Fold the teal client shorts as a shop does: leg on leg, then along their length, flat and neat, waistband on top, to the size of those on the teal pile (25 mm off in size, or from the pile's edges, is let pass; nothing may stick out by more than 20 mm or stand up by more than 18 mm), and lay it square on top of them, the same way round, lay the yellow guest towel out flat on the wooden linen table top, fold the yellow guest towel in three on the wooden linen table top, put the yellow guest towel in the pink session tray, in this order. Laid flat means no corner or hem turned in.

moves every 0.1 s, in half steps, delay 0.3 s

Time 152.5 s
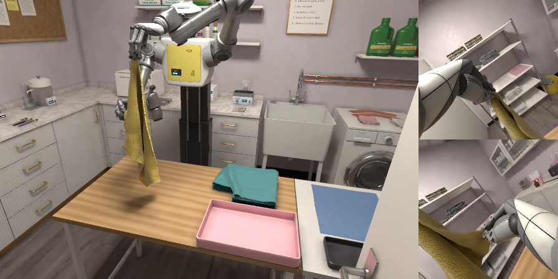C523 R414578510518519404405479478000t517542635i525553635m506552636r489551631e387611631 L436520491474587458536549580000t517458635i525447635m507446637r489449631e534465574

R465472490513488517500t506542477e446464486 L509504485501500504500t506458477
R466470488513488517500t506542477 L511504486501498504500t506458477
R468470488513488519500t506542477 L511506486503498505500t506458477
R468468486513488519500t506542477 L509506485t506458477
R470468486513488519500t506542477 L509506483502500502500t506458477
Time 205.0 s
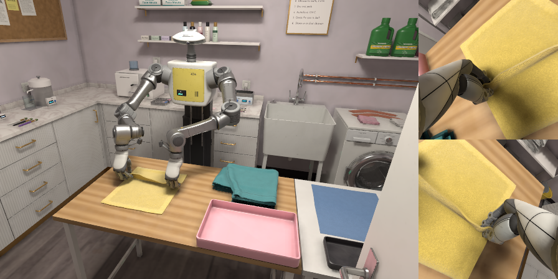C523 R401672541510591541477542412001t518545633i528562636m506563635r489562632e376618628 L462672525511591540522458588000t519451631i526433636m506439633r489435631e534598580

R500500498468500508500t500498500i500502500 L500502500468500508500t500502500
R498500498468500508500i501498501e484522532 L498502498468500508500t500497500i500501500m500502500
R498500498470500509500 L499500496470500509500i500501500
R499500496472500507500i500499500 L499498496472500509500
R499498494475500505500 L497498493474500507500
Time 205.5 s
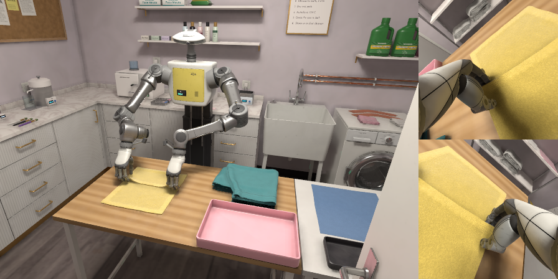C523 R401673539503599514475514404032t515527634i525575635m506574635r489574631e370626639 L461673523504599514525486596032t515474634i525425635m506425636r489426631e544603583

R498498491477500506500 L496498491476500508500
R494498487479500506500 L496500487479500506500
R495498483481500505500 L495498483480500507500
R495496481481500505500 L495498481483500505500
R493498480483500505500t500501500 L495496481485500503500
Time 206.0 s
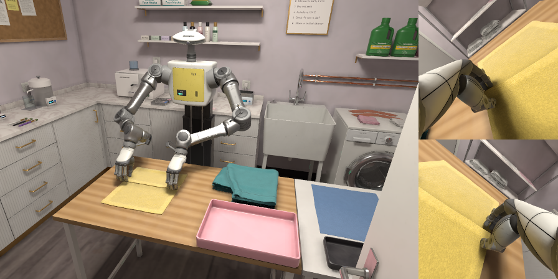C523 R400673536498600493475493403031t515527634i525574635m506574635r489575631e368630644 L460672520498600493525508597030t515473634i525426635m506426635r489426631e548608586

R493498480487500504500 L495496481487500504500
R495498481489500502500 L495496481489500504500e490506500
R496496479492500501500 L494498479491500502500e484502497
R494496479494500501500t500501501 L494496477494500501500
R492492476 L492492476496500501500
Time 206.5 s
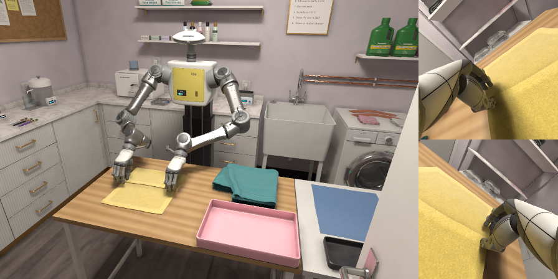C523 R398672530494598479476478405030t515527634i525574635m506574635r489575631e370633646 L459672514495598479524522595030t515473634i525426635m506426635r489426631e547612588

R492490476 L495488475
R493482472504500499500 L493484474504500499500
R491478470511500498500 L491478472511500498500
R491474472515500497500t500500499 L491474472515500497500
R493474474517500495500 L493472474517500495500
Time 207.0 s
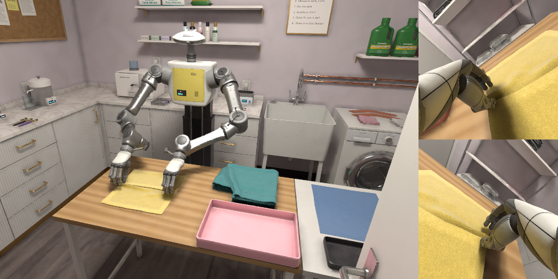C523 R396671523494597476476475406030t515528635i525574635m506574635r489575631e372632642 L457671507494597476524525594030t515473634i525426635m506426635r489426631e544612587

R495476481515500495500e510456457 L495476481515500495500
R498482487513500496500t500499500e509462465 L496482487513500496500
R497488495508500499500 L499488496509500498500
hold
hold
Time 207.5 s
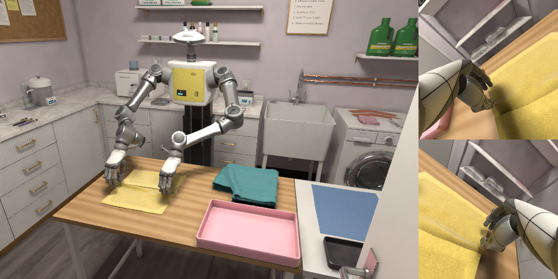C523 R395666516498599489475489404029t515528634i525574635m506574635r489575631e374622632 L455666501497599489525511596030t515473634i525426635m506426635r489426631e537603582

L500498502
hold
hold
B505500500
B516500500
B527500500
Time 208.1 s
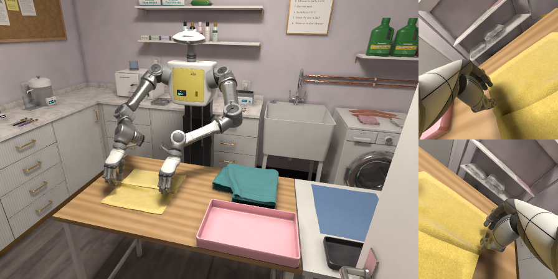C523 R395665516498600492475491403030t515528634i525574635m506574635r489575631e374619630 L455665500498600492525508596030t515473634i525426635m506426635r489426631e535601581

B535500500
B538500500
B537500500
B531500500
B521500500
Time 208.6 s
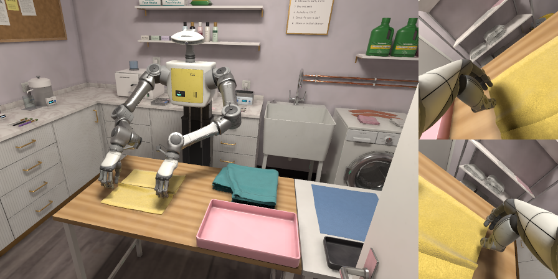C523 R392665504498600492475492403030t515528634i525574635m506574635r489575631e371619616 L452665489498600492525508596030t515473634i525426635m506426635r489426631e531601567

B509500500
hold
hold
hold
hold
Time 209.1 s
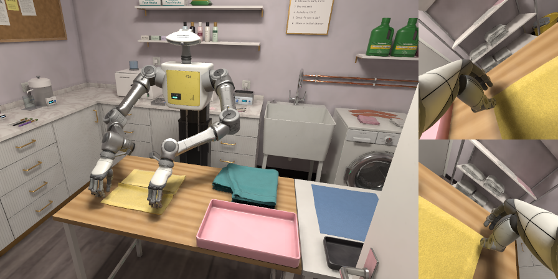C523 R388665493498600492475492403030t515528634i525574635m506574635r489575631e368619607 L449665477498600492525508596030t515473634i525426635m506426635r489426631e529601558

hold
hold
hold
hold
hold
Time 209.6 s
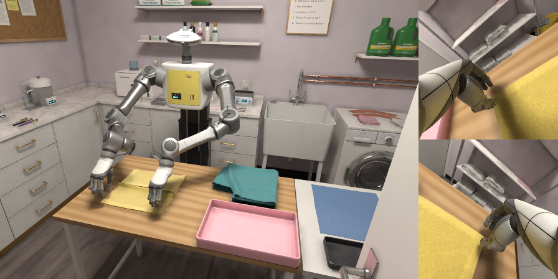C523 R389665493498600492475492403030t515528634i525574635m506574635r489575631e368619607 L449665478498600492525508596030t515473634i525426635m506426635r489426631e529601559

hold
R500506502502500498500 L500506500502500498500
R500514502504500499500 L500514500504500499500
R500522500506500499500 L500522500506500499500
R498526500509500498500 L502526500509500498500
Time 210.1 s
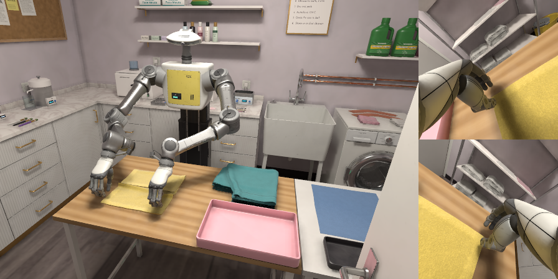C523 R389665493498600492475492403030t515528634i525574635m506574635r489575631e369619607 L449665478498600492525508596030t515473634i525426635m506426635r489426631e528601558

R498524500509500498500 L502524498509500498500
R500520502507500497500 L500518500
R500510502 L502510502502500498500
hold
hold
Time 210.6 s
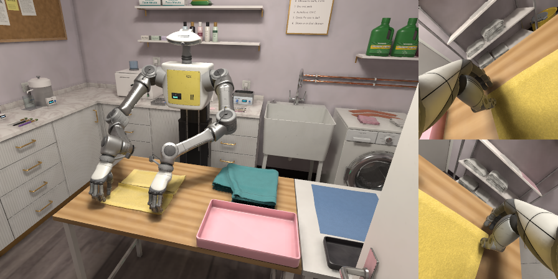C523 R388671493500600498475498403030t515528634i525574635m506574635r489575631e372618605 L449671477499600498525502597030t515473634i525426635m506426635r489426631e525602559

hold
R500502502 L500500502
R500504500 L500504500
R500506500 L500506500
R500506500500502502500 L500508502
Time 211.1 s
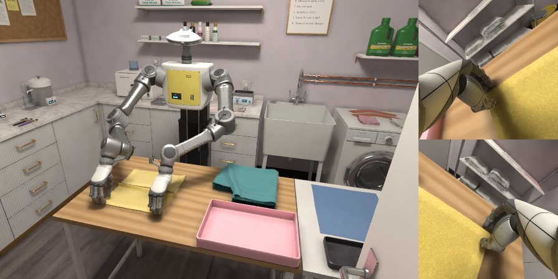C523 R388673493500600499475499403030t515528634i525574635m506574635r489575631e373618605 L450673477500600500525500597030t515473634i525426635m506426635r489426631e523603559

R500508500 L500508502502500500500
R502506500 L500506502
hold
hold
hold
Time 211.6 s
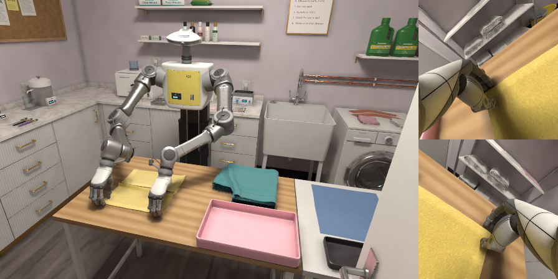C523 R388675492499600499474499403030t515527634i525574635m506574635r489575631e374619604 L449675477500600501525499597030t515473634i525426635m506426635r489426631e522604559

L502500502
R500502502 L502502502
hold
L500502502
hold
L502504502
L502504502
R502502502
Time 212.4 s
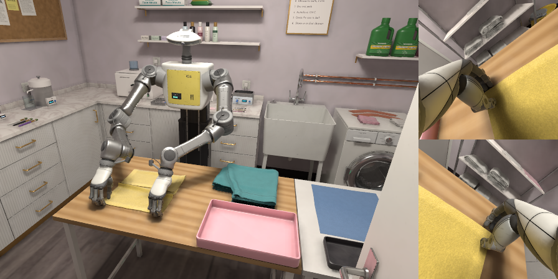C523 R388675492499600499474499403030t515527634i525574635m506574635r489575631e375619604 L449675477500600501525499597030t515473634i525426635m506426635r489426631e521604559

hold
hold
Rt500500501
Lt500499501
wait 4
Rt501505500i500496500m500497500r500497500 Lt501494500i500504500m500504500r500503500
Rt501507500i500495500m500495500r500495500 Lt501493500i500505500m500505500r500505500
Ri500495500 Lt501492499i500505500m500505500
Rt501507499i500495500m500495500r500495500 Lt501492499i500505500m500505500r500505500
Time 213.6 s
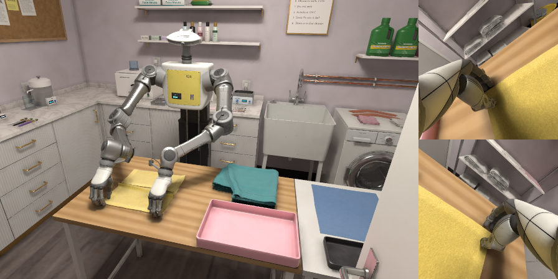C523 R388675492499600500474499403030t515528635i525574635m506574635r489575631e375619604 L449675477500600501525499597030t515472635i525426635m506426635r489426631e521604559

Rt501507499i500495500m500495500r500495500 Lt501492499i500505500m500505500r500505500
Ri500495500m500495500r500495500 L500504502t500498500i500506500m500506500r500505500
Rt501505500i500494500m500495500r500495500 Li500506500m500506500r500505500
Rt501505500i500494500m500495500r500495500 Li500506500m500506500r500505500
Rt501505500i500494500m500495500r500495500 Li500507499m500506499r500505500
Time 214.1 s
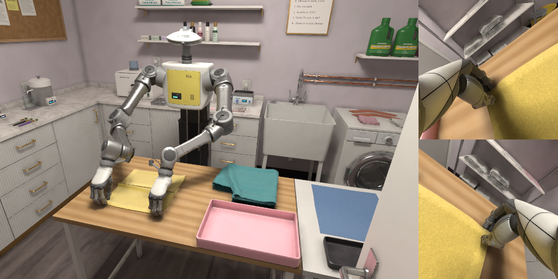C523 R388675492499600500474499403013t516536634i525565636m506566635r489566631e375619604 L450675477500600501525499597014t516465635i525435636m506435636r489435631e521604559

Rt501507500i500493500m500494500r500495500 Li500507499m500506499r500505500
Rt500502499i500492499m500494499r500495500 Li500507499m500506499r500505500
Ri499491498m500494499r500495500 Li500506500m500506500r500505500
R499504504m500494500r500495500 Li500506499m500506499r500505500
R499502504i499496499m500494500r500495500 Lt501490497i499505498m500503498r500505500
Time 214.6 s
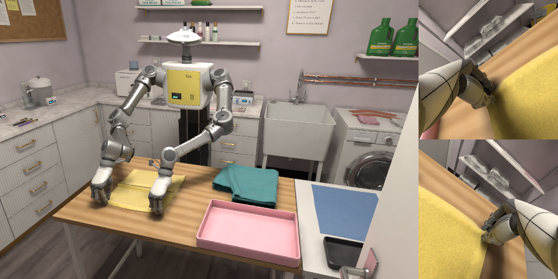C523 R388675492499600499474499403005t516538636i526560637m506560636r489559631e375619604 L449675477500600501525499597008t516466635i525442636m506442636r489442631e521604559

Ri499497499m500497499r500496500 Lt503474491i496513494m500506496
Rt502519494i497490496m500496497 Lt505461483i494519491m499509494
Rt504533487i495482492m499492495 Lt505459480i494522489m499511494
Rt506543478i494477488m499489493 Lt505460480
Rt506542479 Lt505462480i493524488
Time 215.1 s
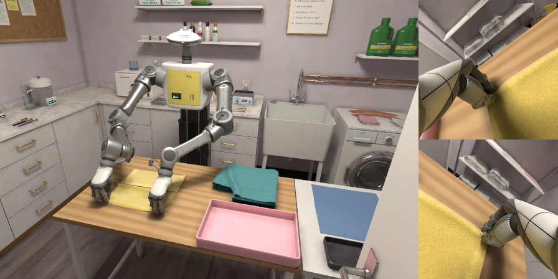C523 R388675492499600499475499403001t516537635i525553635m507554635r489552631e375619604 L449675477500600501525499597000t517462634i525445636m506447635r489449631e521604559

R498506502t506541478m499489494 Lt504467482m499511494
R498504502t505540479 L500504502t503470483
Rt505540479i493477488 L500506502t503470483
Rt505540479 Lt503471484i493524488
Rt505540479 Lt503470484
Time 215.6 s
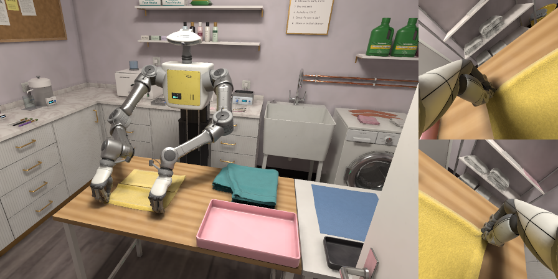C523 R388675492500600499475499403000t517540634i525552635m505552634r489551631e375619604 L449675477500600501525500597000t518451631i526446636m506452632r489449631e521604559

Rt505540479 Lt503470484
Rt505539479 Lt504469483m500505498
Rt505539479 L502506502t504469483
Rt505539479 Lt504469482i492524487
Rt505539479 Lt504469482
Rt505539479 Lt504470482
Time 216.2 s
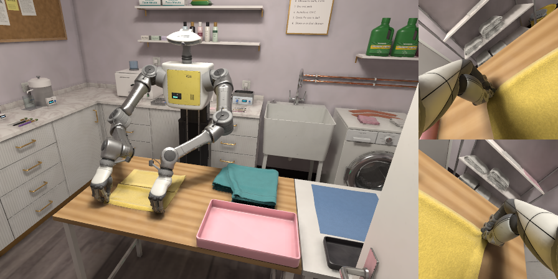C523 R388674492500600499474499403000t517542634i526553635m504551634r489551631e375619604 L449675477500600500525500597000t518451632i526446636m505456631r489449631e521604560

Rt505539479 L499506504t503470483
R497502504t505539479 Lt503471483i491524488
Rt505539479 Lt503471483
Rt505539479 Lt503471483
R500504502t505539479 Lt503471483
Rt505539479 Lt503470483
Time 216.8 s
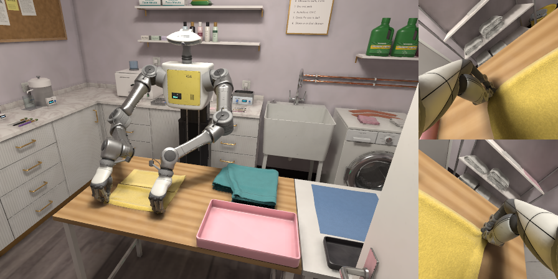C523 R388674492500600499474499403000t517542634i526553635m504551634r489551631e374619604 L450675477500600500525500597000t519450631i527446636m505458630r489450631e521604560

Rt505539479 Lt503471483
R498502502t505539479 L499504504t503470483
R500498502t505539479 L499502504t503470483
R499494504t505539479 L499496504t503470483
R497490504t505538479 L499490506t503470483m500502499
R499486504t504532482 L499484506t503470483
R501482504500498498500t504531482 L501480504498498500500t503470483
R501482506t504531482 L501478504t504470482
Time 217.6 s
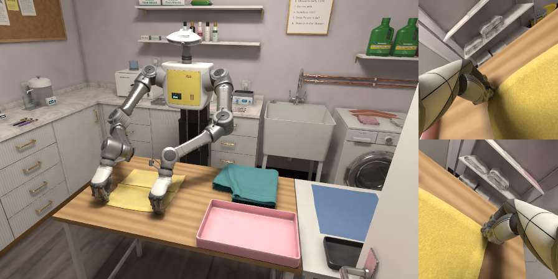C523 R388674492499600499474499403000t518549632i526553635m505546631r489551631e374619604 L449675477500600501525499597000t519450632i527446636m505458630r489450631e521604559

R499482504t504531482 L501480504t504470482
R499486504t504531482 L499482504t504470482
R499488504t502523489i494485492m501502501r500504500 L499486504t504470482
R499492504t502523489 Lt504470482
Rt502520490i493487493 L502496502t500493497i496507496m500491503r500496500
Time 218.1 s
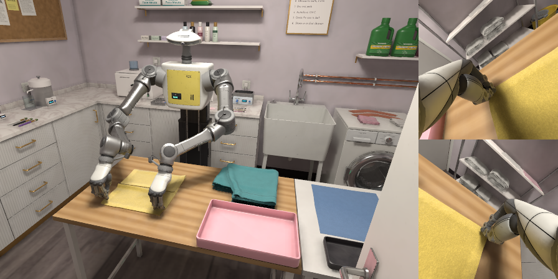C523 R388670493500600500475500403000t518549632i526553636m505545630r489551631e372618604 L449670477500600500524500597000t519450632i527446636m506458630r489449631e524602559

Rt503526485i491484491m500497498 Lt500493497
Rt504517490i493486493m500499499 Lt500490496i496510495m500493503
Rt502509495i499486495m500501501 Lt502476488i494521490m500499500
Rt500500499i498493498m500504502 Lt503486493i496516494m500499501
Rt498492502i497499500m500505503 Lt501495497i497511496m500496502
